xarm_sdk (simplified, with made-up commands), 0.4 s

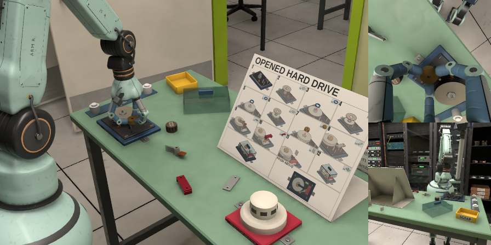R 320 -27 62, -1 -5 -100, 12 99 -5, 26, tips 0 -22 132, 18 10 132, -18 10 131. Base. Camera -558 -813 748, 71 48 -51, 53 -85 -6
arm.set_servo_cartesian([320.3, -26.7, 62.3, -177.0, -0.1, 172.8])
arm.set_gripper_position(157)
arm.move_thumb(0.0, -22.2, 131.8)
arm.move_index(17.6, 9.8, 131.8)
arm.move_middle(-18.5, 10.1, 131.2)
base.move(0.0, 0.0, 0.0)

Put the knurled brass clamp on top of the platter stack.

arm.set_servo_cartesian([345.1, 11.7, 62.1, -176.7, -2.3, 206.8])
arm.set_gripper_position(70)
arm.move_thumb(0.0, -16.2, 127.9)
arm.move_index(8.5, 3.9, 125.8)
arm.move_middle(-10.3, 5.4, 127.0)
